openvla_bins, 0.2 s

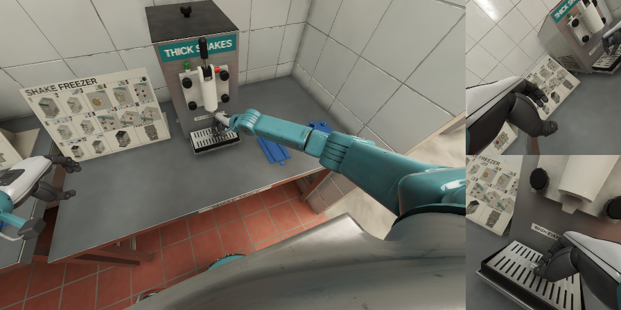R -79 -95 741, -44 51 74, -38 -85 36, 0, tips 16 38 124, 16 56 126, 7 45 63. L -390 62 416, -5 29 95, 17 94 -28, 42, tips 15 -18 124, 23 -76 125, 6 -75 125. Base. Camera 1344, 0 -57 -82

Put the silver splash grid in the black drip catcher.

128 129 129 122 129 127 0 128 128 128 128 128 128 128 128 128 128 128 128 128 128 128 113 128 128 128 128 128 128 128 128 128 128 128 128
